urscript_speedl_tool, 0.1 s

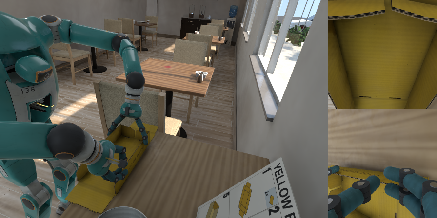R -99 447 428, 36 80 48, -25 58 -77, 4, tips 0 -11 146, 12 10 147, -12 10 147. L -120 495 640, -11 94 -32, 95 0 -32, 126, tips 0 82 142, 12 -79 144, -12 -77 145. Base. Camera 553, 3 48 87, 100 -6 0

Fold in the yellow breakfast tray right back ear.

speedl(in_tool([0.047, 0.097, 0.149, 0.00, 0.00, 0.00]), a=5) # right
rq_move(246) # right
set_thumb([0.000, 0.000, 0.000]) # right
set_index([0.000, 0.000, 0.000]) # right
set_middle([0.000, 0.000, 0.000]) # right
speedl(in_tool([0.000, 0.000, 0.000, 0.00, 0.00, 0.00]), a=5) # left
rq_move(1) # left
set_thumb([0.000, -0.016, 0.005]) # left
set_index([0.000, 0.011, 0.006]) # left
set_middle([0.000, 0.011, 0.005]) # left
set_base([0.000, 0.000, 0.00])
